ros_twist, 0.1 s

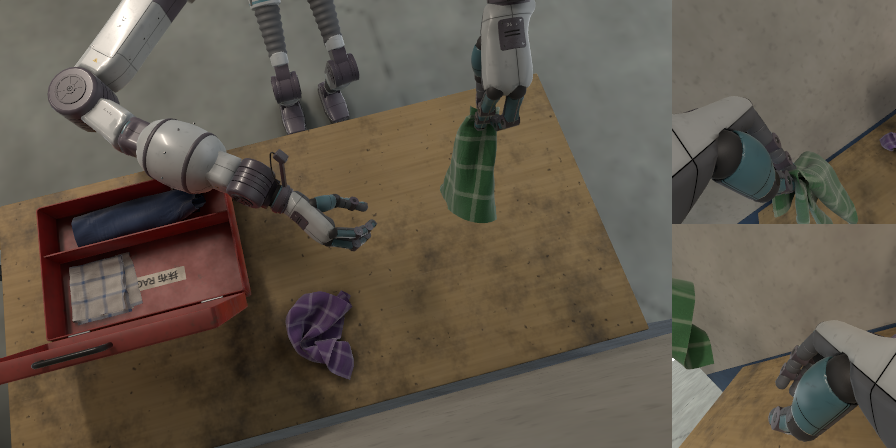R 850 -63 977, 5 90 -43, 100 -1 9, 26, tips 22 35 154, 30 81 155, 6 81 154. L 855 132 1313, 21 -3 -98, -96 17 -22, 0, tips 21 -47 154, 30 -64 155, 5 -62 154. Base. Camera 1164 -186 2020, -29 6 -96, 30 95 -4

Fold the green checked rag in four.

right_twist: {linear: {x: 0.000, y: 0.000, z: 0.000}, angular: {x: 0.00, y: 0.00, z: 0.00}}
right_gripper: {position: 0.026}
right_thumb: {thumb_x: 0.000, thumb_y: 0.000, thumb_z: 0.000}
right_index: {index_x: 0.000, index_y: 0.000, index_z: 0.000}
right_middle: {middle_x: 0.000, middle_y: 0.000, middle_z: 0.000}
left_twist: {linear: {x: 0.249, y: -0.004, z: 0.003}, angular: {x: 0.00, y: 0.00, z: 0.00}}
left_gripper: {position: 0.000}
left_thumb: {thumb_x: 0.000, thumb_y: 0.000, thumb_z: 0.000}
left_index: {index_x: 0.000, index_y: 0.000, index_z: 0.000}
left_middle: {middle_x: 0.000, middle_y: 0.000, middle_z: 0.000}
cmd_vel: {linear: {x: -0.007, y: 0.004}, angular: {z: 0.00}}
